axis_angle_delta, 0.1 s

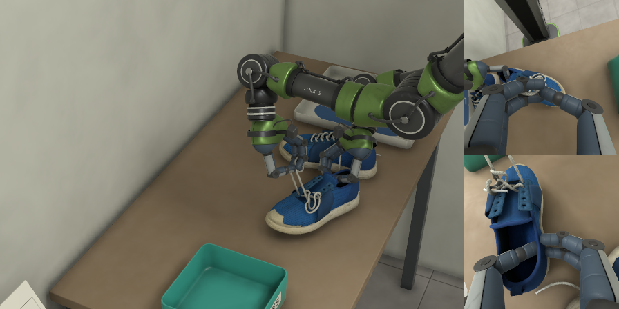R 485 19 58, 37 55 -74, 83 -56 0, 1, tips 0 -9 128, 12 6 129, -12 11 130. L 507 182 194, -51 -19 -84, 21 92 -34, 0, tips 0 4 129, 12 -4 131, -12 -3 132. Base. Camera 23 1437 1213, 37 -72 -59, -89 -45 -1

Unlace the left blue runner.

right position: -0.2 -0.3 -1.0; rotation: -0.12 -0.99 0.01 0.4; gripper: 0.0; thumb: 0.0 1.7 -1.2; index: 0.0 -1.1 -0.6; middle: 0.0 -1.4 -0.9
left position: 0.1 0.0 0.1; rotation: 0.65 -0.57 0.51 0.3; gripper: 0.0; thumb: 0.0 -1.5 -1.3; index: 0.0 1.4 -0.9; middle: 0.0 1.2 -1.0
base: 0.0 0.0 0.0
